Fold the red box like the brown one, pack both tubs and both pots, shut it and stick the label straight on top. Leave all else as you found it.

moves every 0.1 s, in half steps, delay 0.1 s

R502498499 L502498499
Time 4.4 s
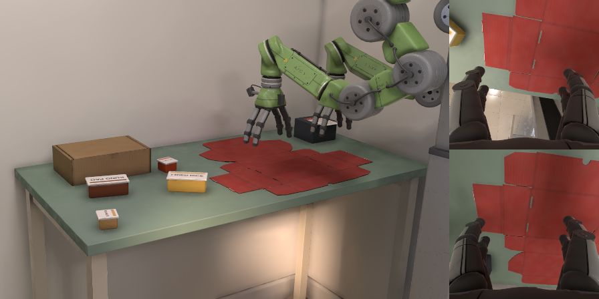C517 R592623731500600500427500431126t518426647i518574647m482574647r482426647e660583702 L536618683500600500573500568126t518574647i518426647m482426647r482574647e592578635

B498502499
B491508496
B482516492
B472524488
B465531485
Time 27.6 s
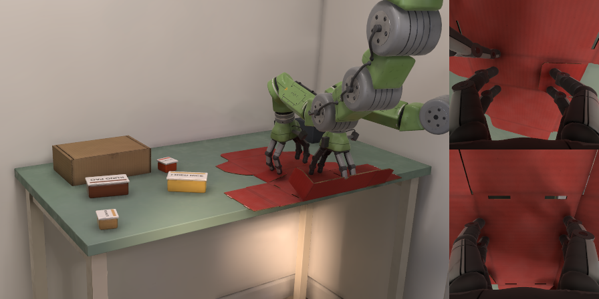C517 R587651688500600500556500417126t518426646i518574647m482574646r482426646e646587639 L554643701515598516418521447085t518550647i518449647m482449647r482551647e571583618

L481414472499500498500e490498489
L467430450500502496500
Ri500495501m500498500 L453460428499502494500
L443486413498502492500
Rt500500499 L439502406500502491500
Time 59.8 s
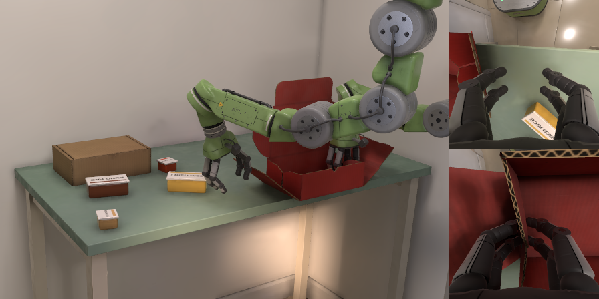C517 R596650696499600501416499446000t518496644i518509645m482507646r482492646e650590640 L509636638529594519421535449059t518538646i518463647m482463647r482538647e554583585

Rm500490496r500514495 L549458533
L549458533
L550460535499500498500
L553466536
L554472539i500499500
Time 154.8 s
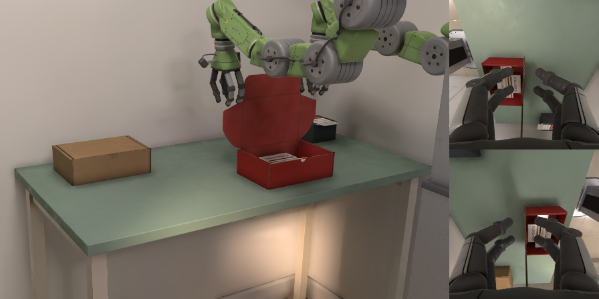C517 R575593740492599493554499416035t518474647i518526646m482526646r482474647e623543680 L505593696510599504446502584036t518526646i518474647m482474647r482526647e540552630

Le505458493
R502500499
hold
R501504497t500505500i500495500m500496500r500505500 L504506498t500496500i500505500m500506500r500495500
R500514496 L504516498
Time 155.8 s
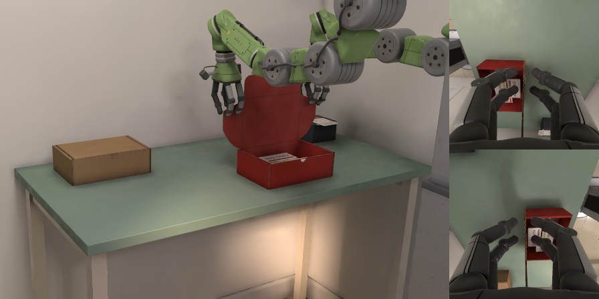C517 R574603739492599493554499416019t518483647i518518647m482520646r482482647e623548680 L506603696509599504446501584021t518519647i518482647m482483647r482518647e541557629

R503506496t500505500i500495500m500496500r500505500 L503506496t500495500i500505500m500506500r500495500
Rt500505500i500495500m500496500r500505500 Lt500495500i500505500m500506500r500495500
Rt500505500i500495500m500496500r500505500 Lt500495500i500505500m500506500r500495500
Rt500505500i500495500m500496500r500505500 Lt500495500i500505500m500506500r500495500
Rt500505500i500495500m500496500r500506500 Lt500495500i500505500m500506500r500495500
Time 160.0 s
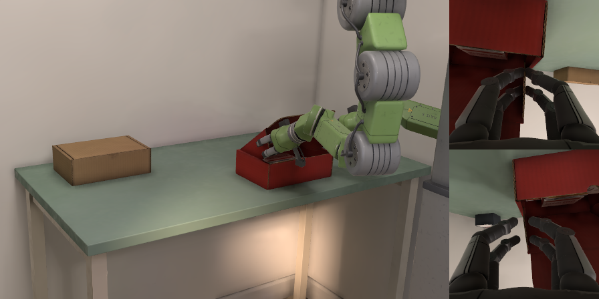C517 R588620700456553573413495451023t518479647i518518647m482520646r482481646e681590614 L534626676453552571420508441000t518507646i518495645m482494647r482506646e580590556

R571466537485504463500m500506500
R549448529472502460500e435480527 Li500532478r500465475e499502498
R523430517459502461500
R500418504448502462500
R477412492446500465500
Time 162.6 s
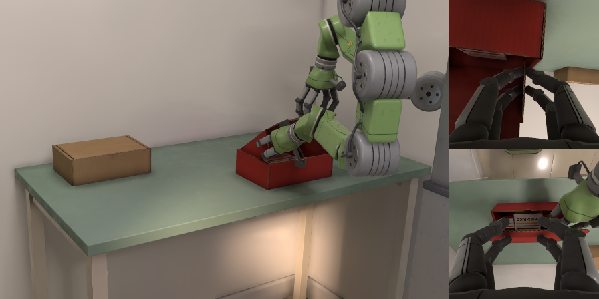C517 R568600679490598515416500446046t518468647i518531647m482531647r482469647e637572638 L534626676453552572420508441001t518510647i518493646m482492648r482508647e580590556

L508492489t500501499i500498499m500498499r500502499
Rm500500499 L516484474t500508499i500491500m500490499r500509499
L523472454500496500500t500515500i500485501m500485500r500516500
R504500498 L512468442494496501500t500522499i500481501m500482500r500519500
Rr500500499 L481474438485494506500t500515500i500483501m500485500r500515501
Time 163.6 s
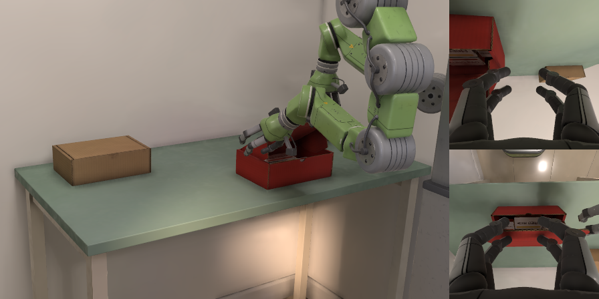C517 R570604677492599513416500445046t518468647i518531647m482531646r482469646e638573638 L522618658450568554421491439046t518532646i518469647m482469646r482531647e585586551

R516560476490500494500 L441480576451504458500
R514562479490500494500r500500501 L456488589458504459500
R513560482490500494500 L476496596465504464500
R512558485492500493500 L502502598473502471500
R510556485493500495500 L523508599480500479500
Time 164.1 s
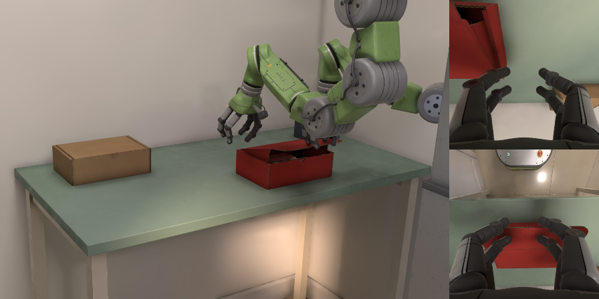C517 R574619672497600505416500445046t518468647i518531647m482531647r482469647e642579636 L511616679480595525416497445046t518531646i518469647m482469646r482531647e563580595

R510552488494500497500 L540514597485500485500
R507542492494500501500 L554518594490500489500
R506532495496500505500 L565520585493500495500
R504524495499500507500 L577524570496500497500
R504520495502500508500 L574528551
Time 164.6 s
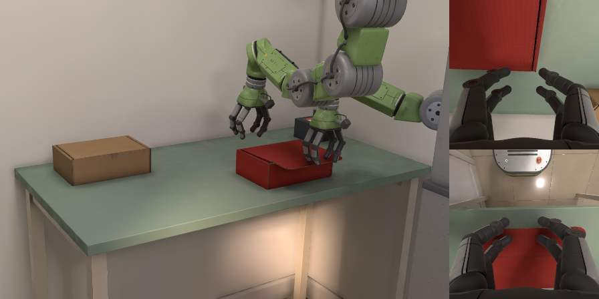C517 R575630670497600500416498446046t518468647i518531647m482531647r482469647e644583635 L523620703490599514416499445046t518531646i518469647m482469646r482531647e557568621

R504520495502500508500r500499500 L561532534
R503522496504500507500r500499500 L537534519
R501528497505500504500r500499500 L517538507
R499532498508500503500 L503532501
R500536500510500502500 L499524498
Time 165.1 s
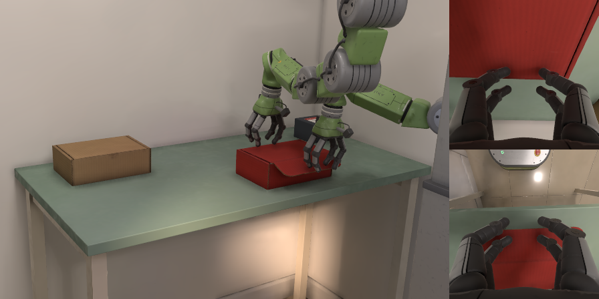C517 R575635670492600505416496445046t518468647i518531647m482531647r482470646e648586633 L534629710490599514416500445046t518531646i518469647m482469646r482531647e561568627

R500536500510500502500r500498501 L498516496
R500538500512500501500
R500542500513500502500
R502546499514500506500m500500499r500498501
R503540496513500507500m500501500r500498501 Lt500499501
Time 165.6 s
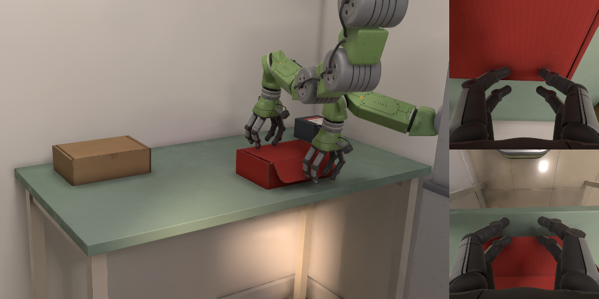C517 R575644670490598515416500445046t518468647i518531647m482530647r482469646e651589631 L534629710491598515416500445046t518531646i518469646m482469646r482531647e561568627

R500524500510500506500
R496504505507500505500r500499501 Li500499502
R495490507507500505500 L500514496
R493478513507500505500 L500512496
R489470517508498507500r500501500 L500510496
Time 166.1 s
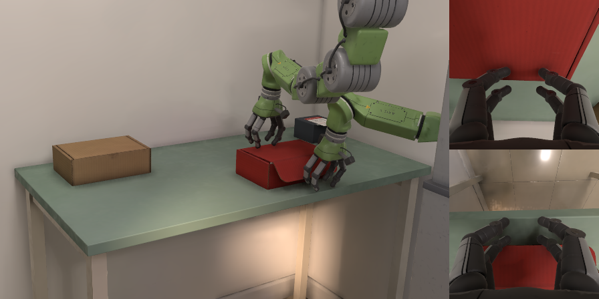C517 R576648670485596523416500446046t518468647i518531647m482531647r482467647e656591628 L534629710491598515416500445046t518531647i518469646m482469646r482531647e561568627

R485462519505498506500 L503508492
R485456519501500506500r500502499 L503506489
R483452520497500504500 L505506488t501500500
R483454520496500502500r500502499 L504504486
R484454522496498502500 L506502486i500498501
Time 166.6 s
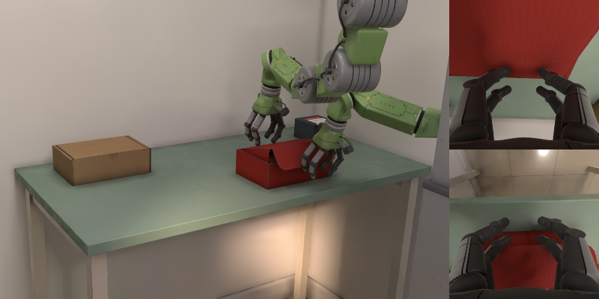C517 R573639673482595524416498445046t518468647i518531647m482531647r482468647e655590629 L534627711491598515417501445045t518531647i518470647m482469646r482531647e561567627

R484456522494500501500r500502500 L506500486
R485460524493500499500r500502500 L508498485
R486470525492500497500 L507496483
R488478524494500497500m500501500 L509496482
R490486523494500497500 L508496485t500501500
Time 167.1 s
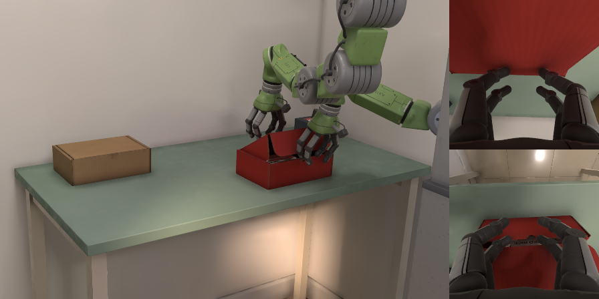C517 R570632679483597518417495445046t518468647i518531647m482531647r482469647e649588633 L535624709491598515417501445046t519531647i518469647m482469646r482531647e561568625

R492488520495500498500 L508498485i500498500
R494492514 L505500488
R497494508 L506502490
Li500499500
Rr500499500
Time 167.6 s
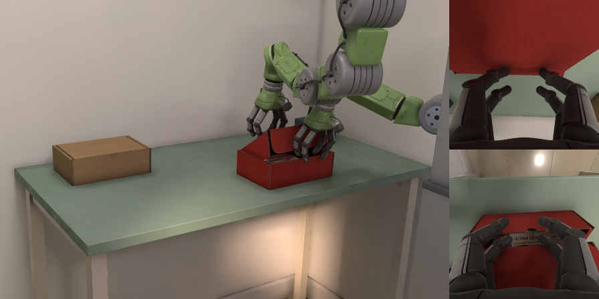C517 R569631682484598515417495445046t518468647i518531647m482532647r482470647e644586636 L536623708491598515417501445047t519532647i518468647m482469646r482531647e562568624

hold
Rm500499499 Lt500499500
Rr500499500 L503504492i500499500
R500496500500500500500m500498499 L504506491498500501500i500500501
R502494499500498500500r500499500 L507508487i500501500
Rm500498500 L510510484498500501500
L510514481
L510518481
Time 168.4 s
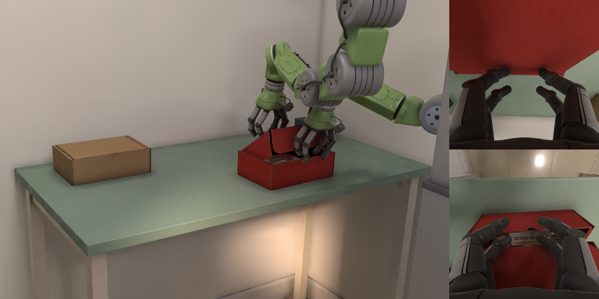C517 R569631682485598514417495444046t518468647i518531647m482531646r482469646e644586636 L536623707490598515417501444046t518531647i518469646m482469646r482531647e563568623

L509522482
L509524482
R500496500 L508522485
R503496494 L506520486i500500501
R509494486 L508522485
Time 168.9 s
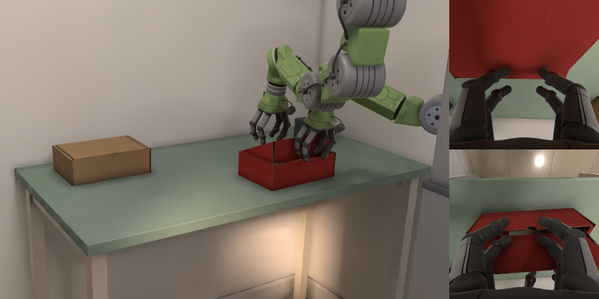C517 R569631682485598514417495444046t518468647i518531647m482530646r482469646e644586636 L538625705490598515417501444046t518531647i518469646m482469646r482531647e563570621

R514494479m500501500 L508522485497500499500t500501500
R521488480500500500500 L508522485
R529480487497500499500m500501501 L508524485i500499501
R533474498494500497500 L505520488i500499501
R534470514493500495500 L503518489t501500500
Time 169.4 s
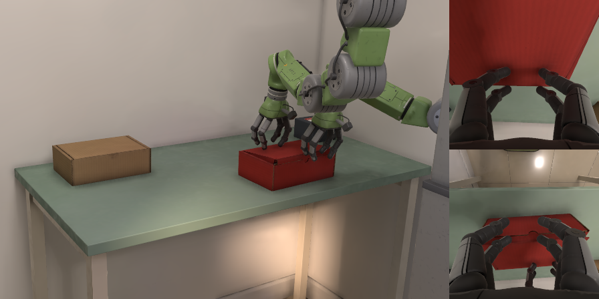C517 R574628678485598513418495444046t518468647i518531647m482531647r482469646e649586633 L539629703491598515418501443046t518531647i518469647m482469646r482531647e564572619

R524472537491500491500 L503514492
R509480561490500485500m500500499 L503512494
R495492573489500483500
R487504575489500483500
R487516561491500487500 Lt499500500
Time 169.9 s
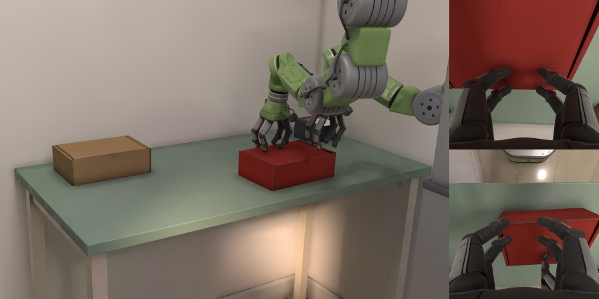C517 R578624690495600504417498444046t518468647i518531647m482531646r482469646e641581641 L539630703491598515417501444046t519531646i518469647m482469646r482531647e564572619

R486526541494500492500
R491530521 L501508493
R495528507 L501504493
R498522501 L502502495
R501516497 Li500499501
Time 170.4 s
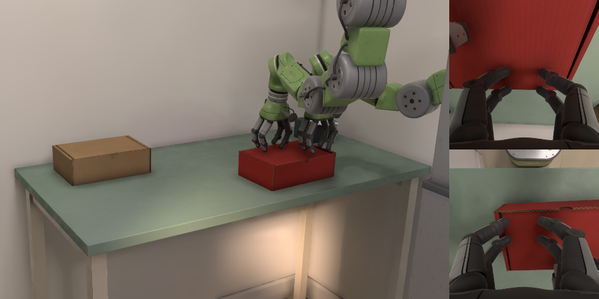C517 R575630699500600500417500444046t518468647i518531647m482531646r482469646e633579649 L539630702491599514417501444046t518531646i518469647m482469646r482531647e564572619

R502508499 L502502495
hold
Rm500500501
R501504497 Li500499500
hold
R501498497t500505500i500495500m500495500r500504500 L501496497t500495500i500506500m500505500r500495500
R502486499 L501484497i500506500
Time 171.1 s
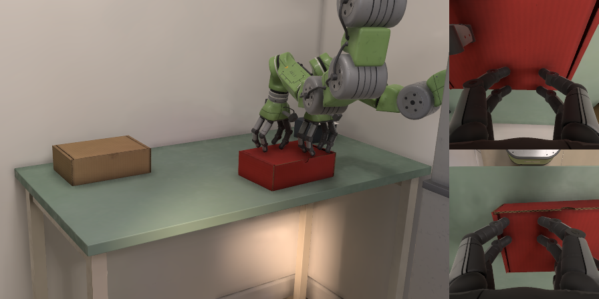C517 R575631699500600501417500444046t518468647i518531647m482531646r482469646e634580649 L539630702491599515417501444047t518531646i518469647m482469646r482531647e564572618

R502466499t500505500i500495500m500495500r500505500 L500462496t500495500m500505500r500495500
R501440497t500504500i500496500m500496500r500505500 L500440491501502502500t500495500i500506500m500505500r500495500
R502436495t500503499i500496499m500496499 L498434474498512501500t500495500i500506500m500505500r500495500
R503450496t500508498i500488497m500488497r500511497 L492448450496526500500t500495500i500506500m500505500r500495500
R502472499t500502500i500498500m500498500r500502500 L485470424496538500500t500495500i500506500m500505500r500495500
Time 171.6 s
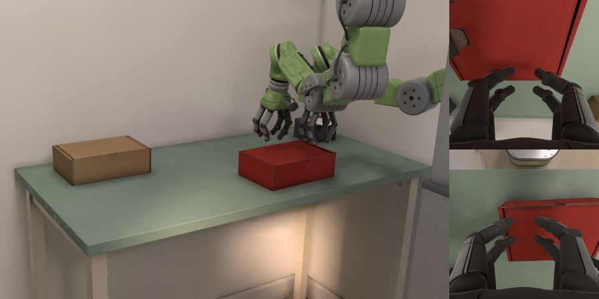C517 R575622699500600501417500444033t518475646i518524646m482525646r482475646e633577649 L539620700491598515416500446031t518523646i518477647m482476646r482524647e565570617

Rt500506499i500492498m500492498r500509498 L480486406496546500500t500495500i500506500m500505500r500495500
Rt500497501i500506502m500505502r500496502 L480494398495550498500t500495500i500506500m500505500r500495500
Rt500497501 L479496396495550498500t500495500i500506499m500505500r500495500
L480496398495550498500t501495500i500506499m500505500r500495500
L480498398495552498500t501495500i500506500m500505500r500495500
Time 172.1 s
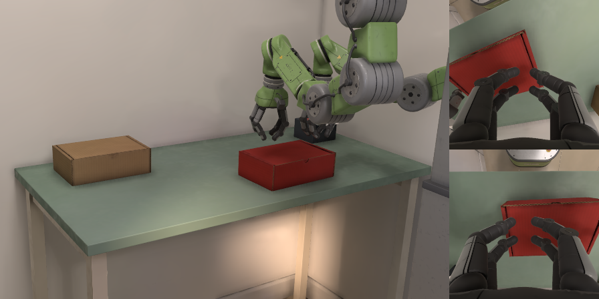C517 R575618699500600500417500444027t518478646i518521646m482521646r482479646e632575650 L535615678496599514402499482014t518516646i518485647m482483646r482517647e565574600

Ri500501500 L482498410497546499500t500495500i500505500m500505500r500494500
L486498431497536499500t500495500i500505500m500505500r500494500
L493498456497522499500t500495500i500506500m500505500r500494500
L496500480t500495500m500505500r500494500
Lt500496500m500505500
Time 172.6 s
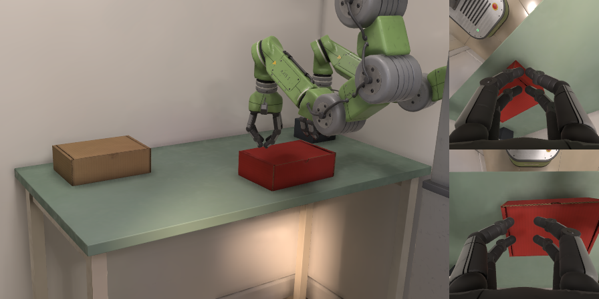C517 R575618698500600500417500444032t518477647i518524647m482524647r482477647e632575650 L531614658502599512401500517000t519508646i518493647m482490647r482509647e568576588

L502500499t500497499i500505498m500504499r500496498
Lt500495498i500508497m500506498r500493497
Lm500506497
R503498496
R503496496 L501498497i500507497
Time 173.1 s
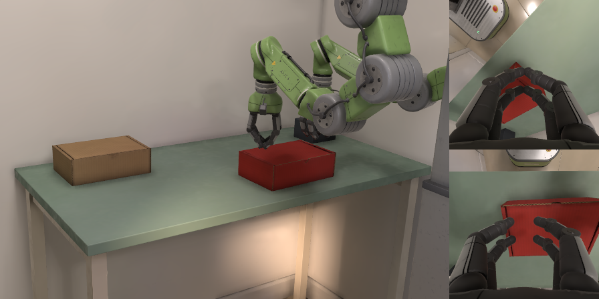C517 R575619699500600500417500444032t518477647i518524647m482524647r482477647e632575650 L531615658502599512402500518000t519506647i518494647m482493647r482506647e568576587

hold
Lt500496498m500505498
Li500506497
hold
Lr500495498
R504498503
R508500511504498498500 Lt500497498m500504498
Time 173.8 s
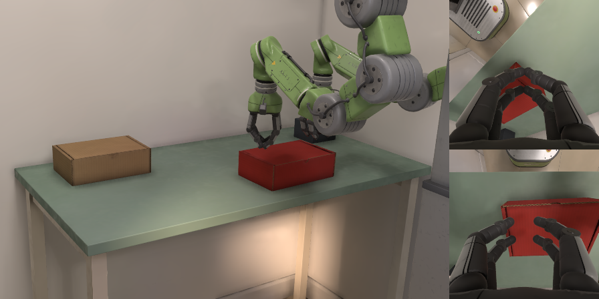C517 R575618698500600500417500444032t518477647i518524647m482524647r482477647e632575650 L530615658502599512402500518000t519506647i518494647m482493647r482506647e568576587

R515502524512496496500
R521504541517494493500 Li500505497
R529504555522490491500
R536504569526488489500
R543500581532486488500 Li500505498
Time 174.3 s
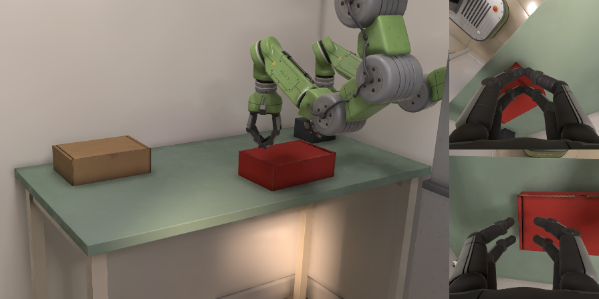C517 R580619709505599513421512440032t518477647i518524647m482524647r482477647e633576650 L530615657502599512402500518000t519507646i518494647m482493647r482506647e568576587

R548494592536482483500
R554486603541480479500 L504498498
R558478610545476474500 Lt500497499i500505498
R562466614548474470500 Lr500496498
R562456614549470465500 Lm500504498
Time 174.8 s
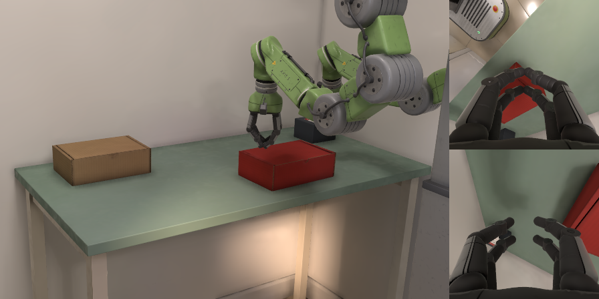C517 R593616736516587546437546437032t518476647i518524647m482524647r482477647e635578652 L531614657502599512402500518000t519507646i518494647m482493646r482506647e568576587

R561446615551468460500
R556436611553466454500 Lt500498498
R548426604553464450500 Li500504498r500496498
R538420593551462446500
R528416583549460443500
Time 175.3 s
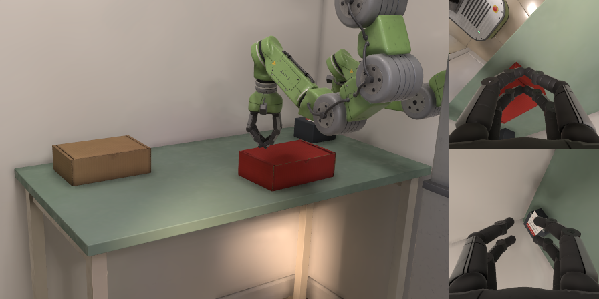C517 R607600765523550583480586453032t518476647i518524647m482524647r482476647e639581653 L531615658502599512402500518000t519507646i518494646m482493646r482506646e568576587

R514418569547458439500
R500422556544458434500
R487434541542458430500
R474446527540456429500
R465462514537454429500 Lm500503498
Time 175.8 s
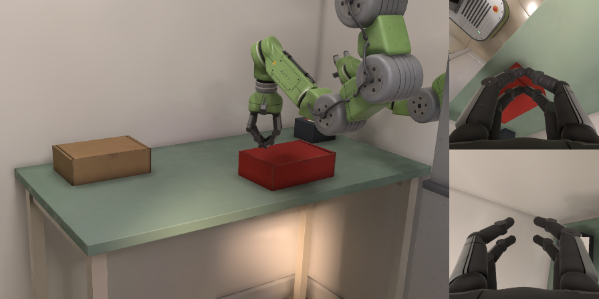C517 R607580781505506600543590493032t518476647i518524647m482524647r482476647e643584653 L531615658502599512402500518000t519507646i518495646m482493646r482506646e568576587

R457472504535456421500
R452478496538460401500
R449486489542462383500
R452508482544464373500e513490507 Lr500497498
R460536480541468372500e513500507
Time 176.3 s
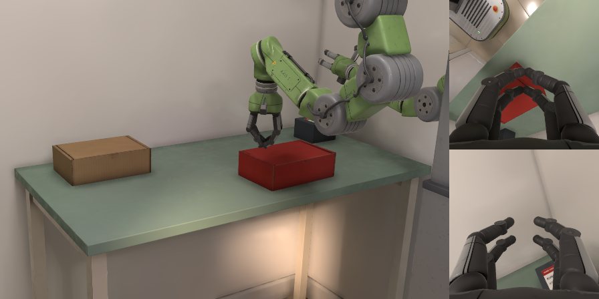C517 R594574782464488593590524538032t518476647i518524647m482524647r482476647e648583653 L531615658502599512402500518000t519507646i518495646m482492646r482505646e568576587

R472570481537468368500e511506508
R489584483530470376500e511504508
R508594485523472389500
R524596485517474399500
R537594485511474409500
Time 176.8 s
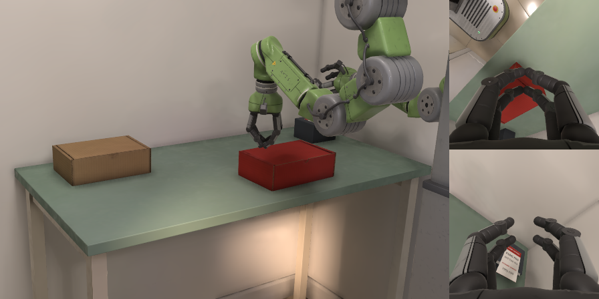C517 R590594778441516579548429550032t518476647i518524647m482524647r482476647e650584654 L531615658502599512402500518000t519507646i518495646m482493646r482506646e568577587

R546588485506478418500
R552578486503480428500e505506506 Le498498501
R552566486501484438500 Lt500498499
R548552488498486449500
R540538490497490461500
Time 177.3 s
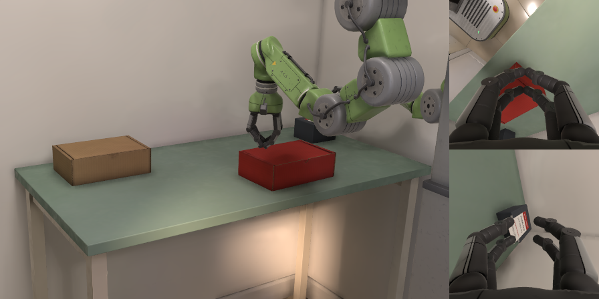C517 R603616774449550571485414549032t518476647i518524647m482524647r482476647e653585655 L531615658502599512402500518000t519508646i518495646m482493646r482506646e568577587

R530526493497492472500
R518516495499496485500
R507504496501498493500
R501500497
hold
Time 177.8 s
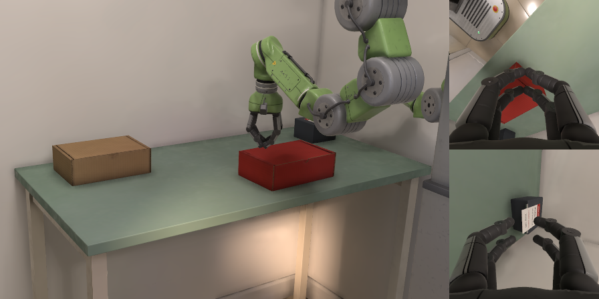C517 R608621773456559568467419549032t518476647i518524647m482524647r482476647e653584655 L531615658502599512402500518000t519508646i518495646m482493646r482506646e568577587

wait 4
R499498498
hold
hold
hold
R501504506501500502500 L492498511500514500500
R501514515504502503500 L480498526499530503500
R500528530507502505500 L464496548497550504500
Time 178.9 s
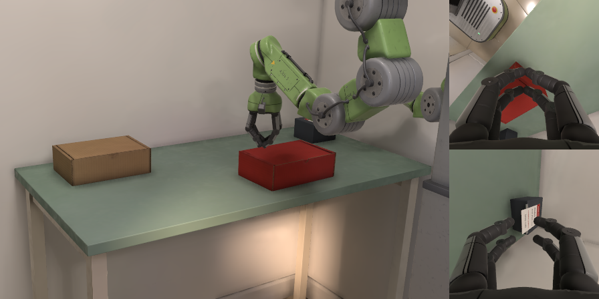C517 R608622774455558568468419549032t518476647i518524647m482524647r482476647e653584656 L530614659503599512403500524000t519508646i518495646m482493646r482506646e567577588

R498540539509500504500 L454496563495566503500
R499540541510500506500 L450494572495574503500
R501536536508500507500 L450494569496572502500
R503524523 L463494554499558503500
R503510510503500501500 L475494534501542502500
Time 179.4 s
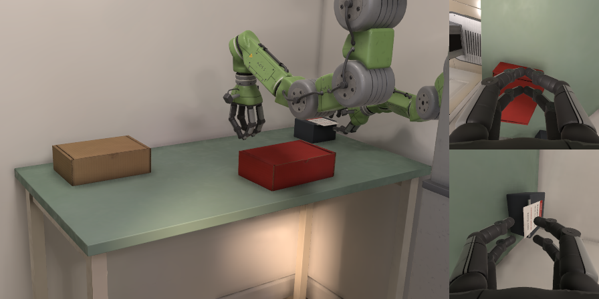C517 R608631784453551572473414543032t518476647i518524647m482524647r482476647e652585663 L518614676506600504432501573000t519508646i518495646m482493646r482506646e555572607

R502498499503500501500 L490496515501522502500
L496496502
hold
hold
hold
